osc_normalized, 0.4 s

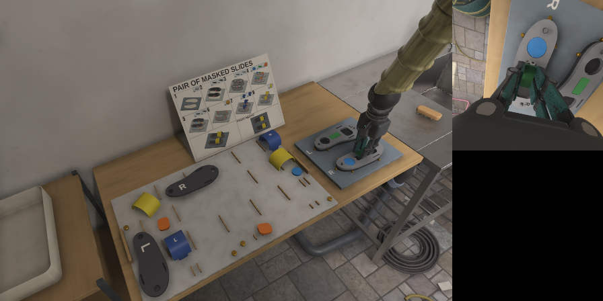R 303 -721 72, 1 0 -100, 80 -60 1, 21. Base. Camera 392 133 853, 33 -62 -71, -91 -41 -7

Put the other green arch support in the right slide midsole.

[0.005, 0.002, -0.019, 0.000, 0.000, 0.000, 0.70, 0.000, 0.000, 0.000]
